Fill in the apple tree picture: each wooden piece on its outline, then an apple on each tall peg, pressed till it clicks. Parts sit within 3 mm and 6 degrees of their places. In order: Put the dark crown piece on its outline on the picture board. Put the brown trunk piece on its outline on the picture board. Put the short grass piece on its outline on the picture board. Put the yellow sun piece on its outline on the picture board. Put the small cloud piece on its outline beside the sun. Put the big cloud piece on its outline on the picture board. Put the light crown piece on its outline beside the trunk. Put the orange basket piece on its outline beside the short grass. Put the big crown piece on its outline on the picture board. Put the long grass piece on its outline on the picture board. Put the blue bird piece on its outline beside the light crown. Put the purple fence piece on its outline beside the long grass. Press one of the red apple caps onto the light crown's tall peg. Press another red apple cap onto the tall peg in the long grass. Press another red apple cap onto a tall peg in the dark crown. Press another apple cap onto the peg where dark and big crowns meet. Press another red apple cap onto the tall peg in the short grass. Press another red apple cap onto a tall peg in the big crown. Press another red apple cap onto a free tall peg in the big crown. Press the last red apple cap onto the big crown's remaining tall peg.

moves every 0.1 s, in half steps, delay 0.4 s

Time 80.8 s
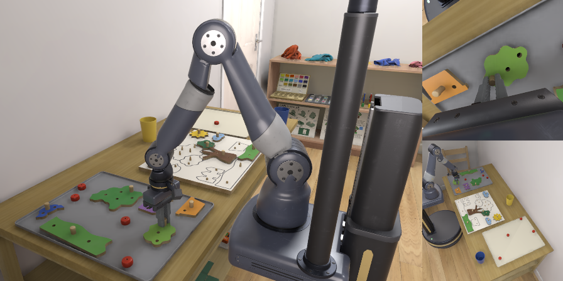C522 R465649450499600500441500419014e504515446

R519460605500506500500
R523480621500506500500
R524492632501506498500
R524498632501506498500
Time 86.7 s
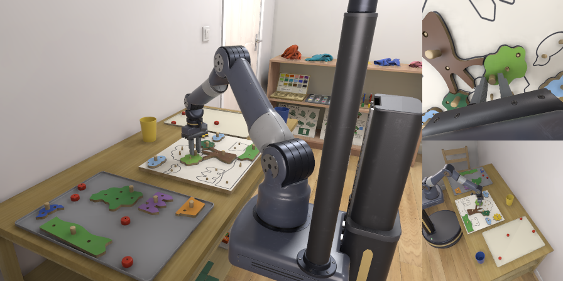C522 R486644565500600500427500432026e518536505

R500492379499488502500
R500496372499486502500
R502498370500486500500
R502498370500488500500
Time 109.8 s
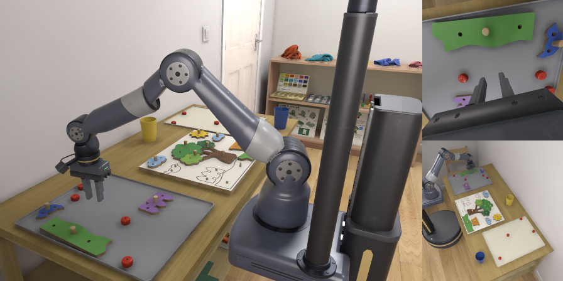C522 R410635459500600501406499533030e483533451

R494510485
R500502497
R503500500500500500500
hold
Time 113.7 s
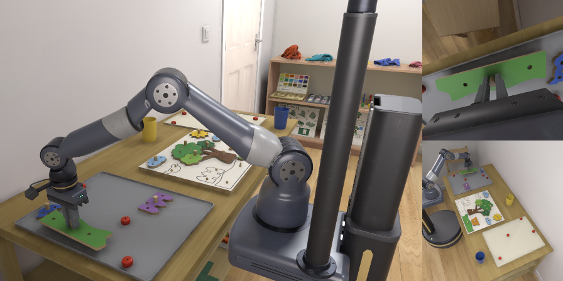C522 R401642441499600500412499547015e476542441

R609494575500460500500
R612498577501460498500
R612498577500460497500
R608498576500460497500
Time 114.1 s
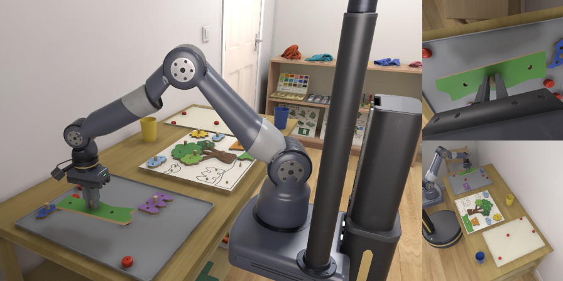C522 R417633452499600500404499529015e488528446

R609498578500460500500
R609498575500460500500
R608498574501460498500
R608500576501460498500
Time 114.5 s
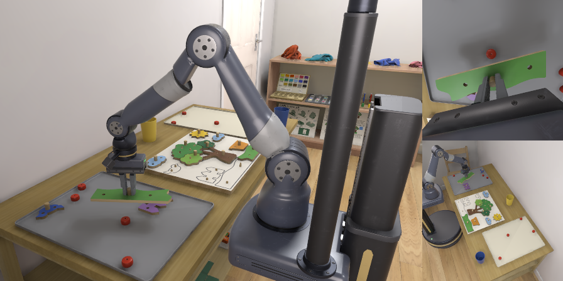C522 R440633468499600500400499499015e501517454

R608500576501460498500
R608498576501460498500
R608498579501460498500
R609498578500460500500
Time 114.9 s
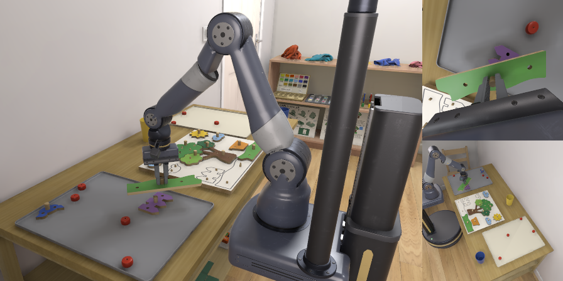C522 R464633485500600499405499470015e514511460

R608500576500460500500
R605500577503460500500
R605500577503460500500
R602500574501462498500
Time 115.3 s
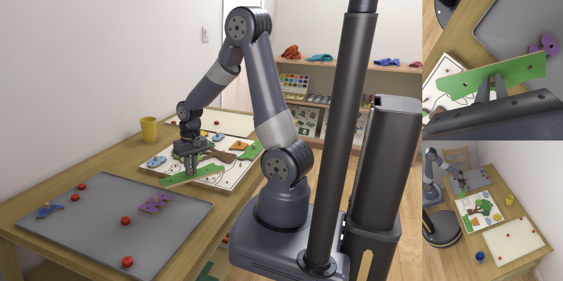C522 R487633501500600500418500443015e526508466

R591506568501464498500
R565520550501474498500
R543532532501484498500
R517528517
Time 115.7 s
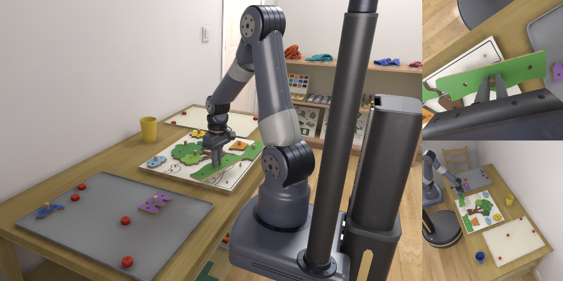C522 R513633519499600500442500419015e538508474

R505518507
R499508502
R500502500
R500500500
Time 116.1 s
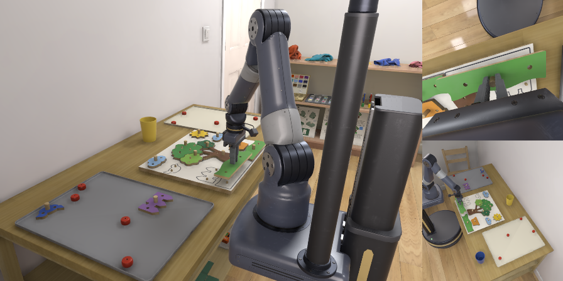C522 R526637528500600501456500410015e540510480

hold
hold
hold
R498500499
hold
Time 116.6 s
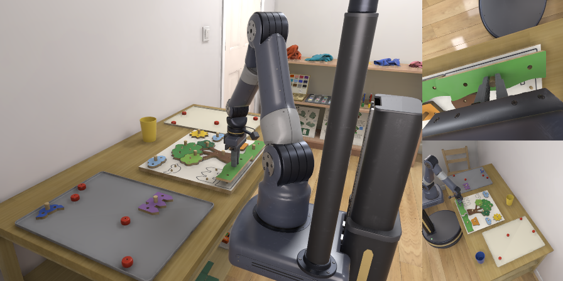C522 R526640529500600501456501410015e540512482

R498500499
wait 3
R500502500
R498504499
R498508499
R501510498
R501510498
R501510498
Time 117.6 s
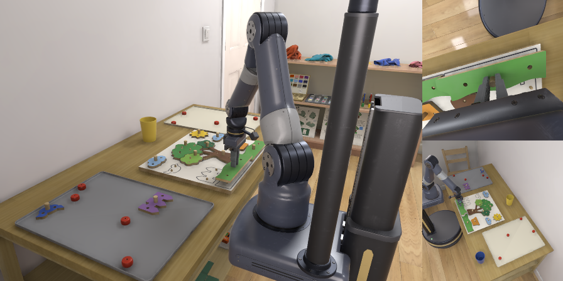C522 R526640529500600501456501410015e540512483

R500510500
R500510500
R500510500
R501510498
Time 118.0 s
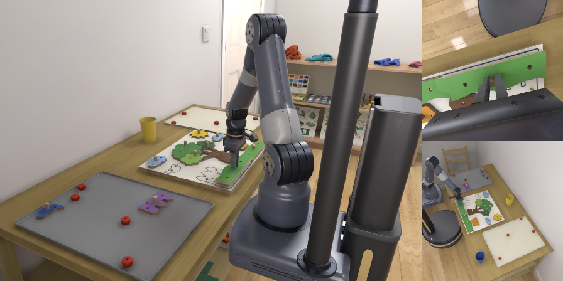C522 R526642529500600501456501410015e539513484

R501508498
hold
hold
R500502500500500500511
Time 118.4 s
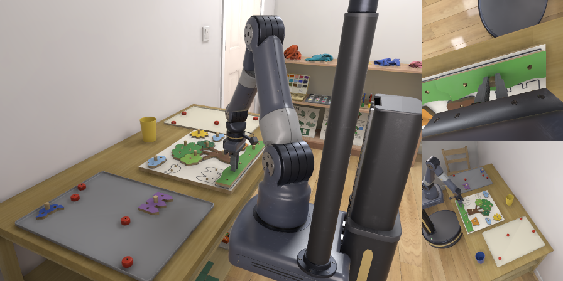C522 R526645529500600501456501410015e538514486

hold
hold
hold
R501496498
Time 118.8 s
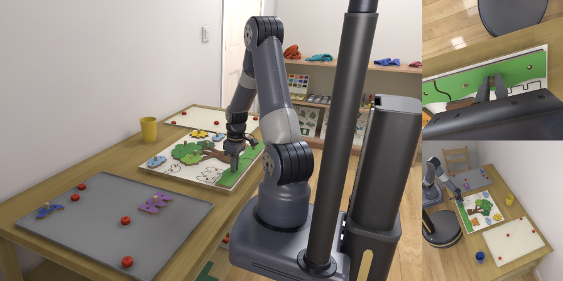C522 R526646529500600501456501410015e538514487

R501490498
R498478499
R490462497
R472454490502498501504
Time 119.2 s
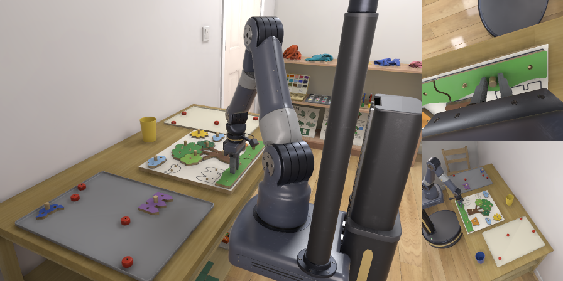C522 R526646529500600501456501410026e538515487

R445460479500496503500
R415472468500496503500
R393486460502496504500
R383496457503496505500
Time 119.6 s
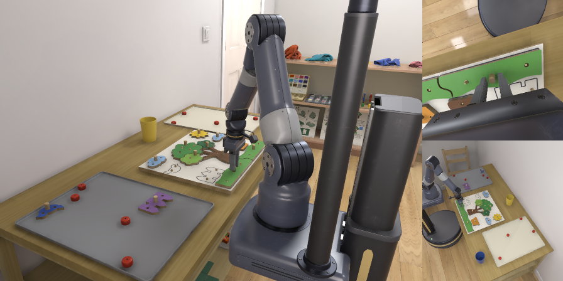C522 R525642528500600501456501410026e539512484

R377500455502496507500
R375500454501496506500
R377500455501494506500
R377502455502494507500
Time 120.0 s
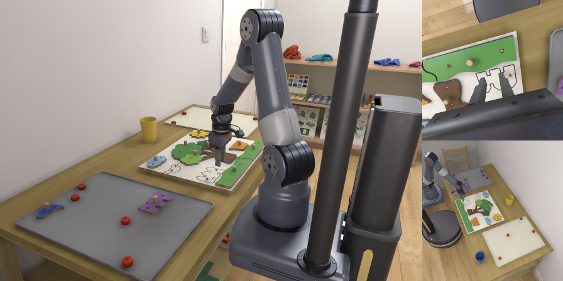C522 R508635522498600502459501409030e534510476

R377502455502496507500
R375500454501496506500
R375500454499496507500
R379500456501494508500
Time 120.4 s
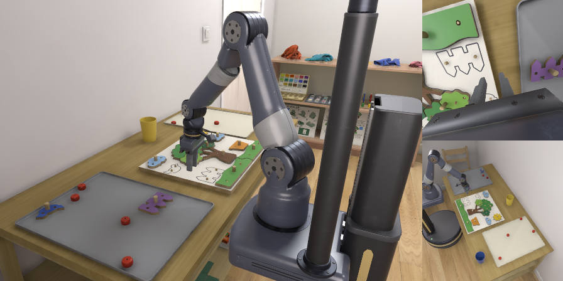C522 R481635512494600504462501407030e522512472

R377500455502494507500
R375500454502496507500
R377500455502496507500
R376500457502494507500
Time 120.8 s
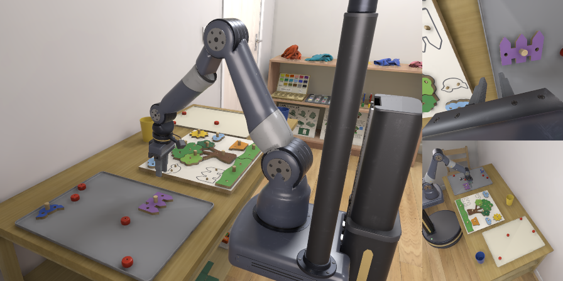C522 R454635502490599504465501406030e509516468

R379500456499494507500
R377500455499496507500
R377498455502496507500
R379500456502496507500
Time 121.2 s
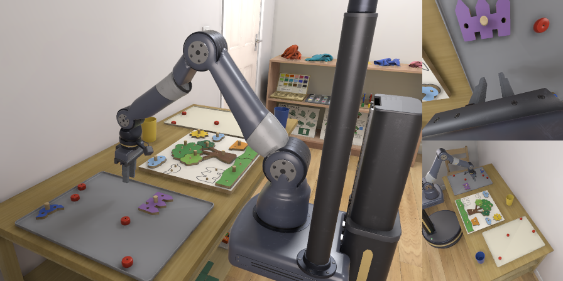C522 R427635492486599506469501405030e496524464

R379500456501494508500
R385506459
R398518464501496506500
R417528472501496506500
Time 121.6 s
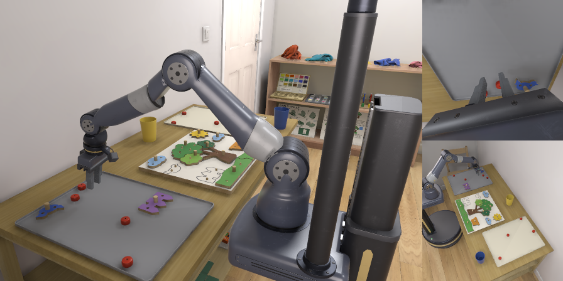C522 R400635482482598506472500404030e482537460

R451524484501498506500
R478514492
hold
hold
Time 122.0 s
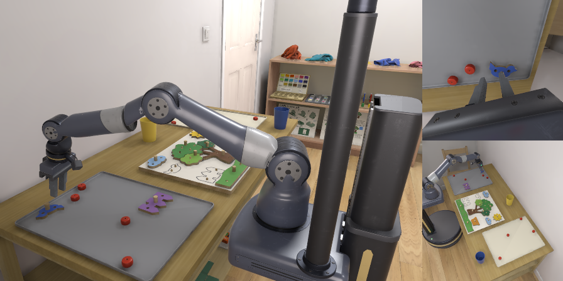C522 R375637473478597506475500403030e468559456

hold
hold
hold
R505498504
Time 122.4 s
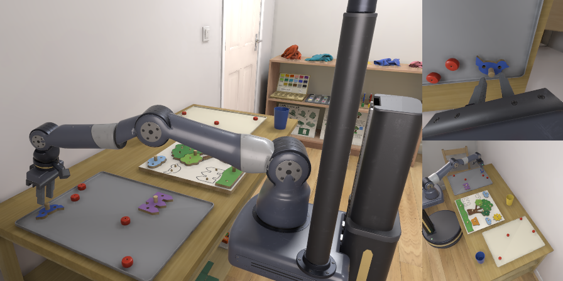C522 R368641470476597506476500403030e464571454

hold
R503496503
hold
hold
R503506500
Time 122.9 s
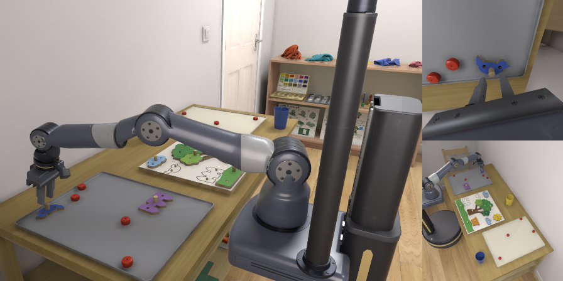C522 R368641471476597506476500403030e465571455

R503512500
R503520500
R503524500
R502522501
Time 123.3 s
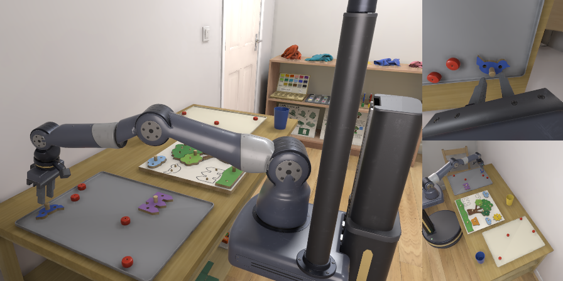C522 R368642471476597506476500403030e465571455

R502516501
R502508501
R503502500
hold
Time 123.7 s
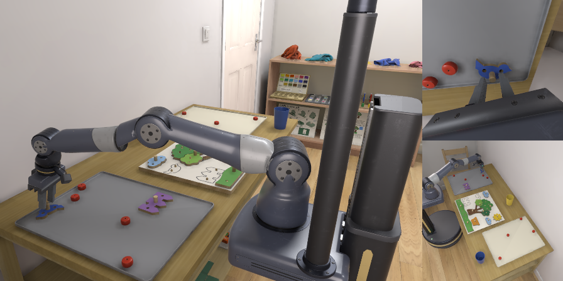C522 R368646471476597506476500403030e464572455

hold
R502498501500500500470
hold
hold
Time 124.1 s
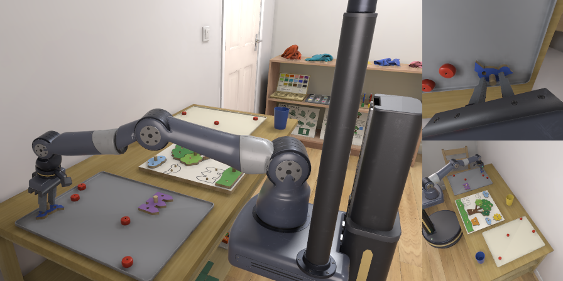C522 R368648471476597506476500403030e464574455

hold
hold
hold
R503490500
R504480501
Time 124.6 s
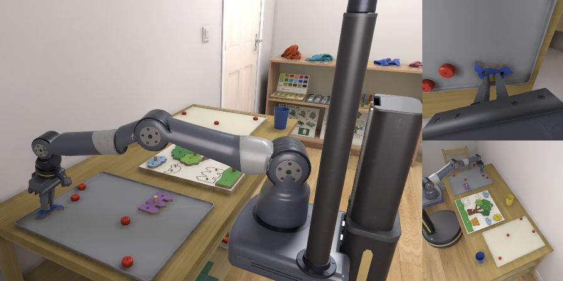C522 R367648471476597506476500403015e464574455

R506462502500502500500
R512446507500508500500
R531438519500522500500
R554440535500540500500
R575454550500560500500
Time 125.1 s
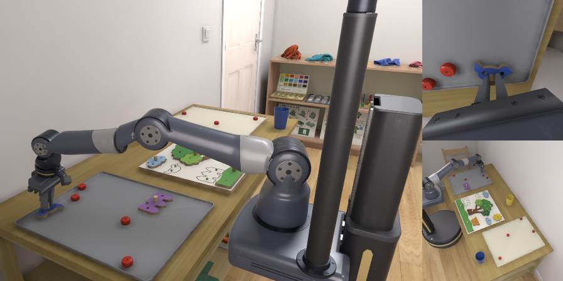C522 R368646471476597506476500403014e464573455

R590474560500572500500
R596490562501576498500
R600496565501580498500
R596498562498578499500
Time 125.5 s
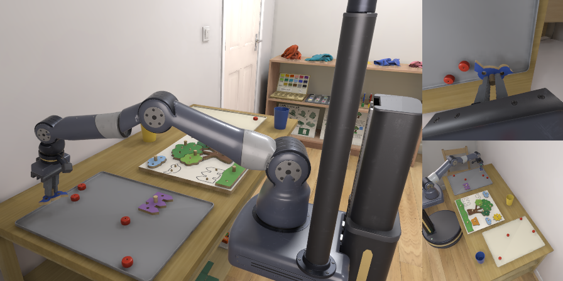C522 R374635475477597510460500408014e469559455

R597498565498578499500
R598498566501580498500
R598498563501580498500
R600498565500580500500
